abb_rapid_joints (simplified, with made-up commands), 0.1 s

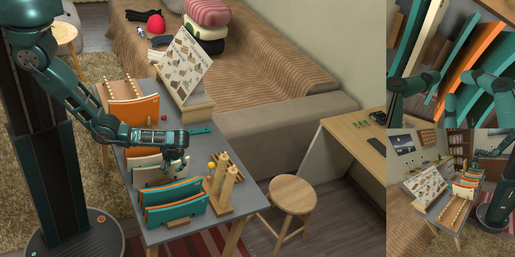R joints -51 27 66 39 -107 74, 282 374 945, 2 2 -100, 96 -28 1, 33, tips 0 -25 152, 22 13 153, -21 12 152. Torso joints 838. Base. Camera 1008 -231 2014, -54 52 -66, 61 78 11
MoveAbsJ [-50.8,27.4,66.4,38.8,-106.9,73.9], v10, fine, tool0;
g_MoveTo 33.1;
Set_thumb [0.0,-25.0,152.4];
Set_index [21.8,12.6,152.5];
Set_middle [-21.2,12.2,152.2];
Set_torso [838.2];
Set_base [0.0,0.0,0.0];

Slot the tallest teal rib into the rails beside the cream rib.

MoveAbsJ [-44.5,31.9,57.6,36.7,-108.1,65.9], v400, fine, tool0;
g_MoveTo 33.4;
Set_thumb [0.0,-24.3,152.7];
Set_index [21.9,12.7,152.5];
Set_middle [-21.1,12.0,152.1];
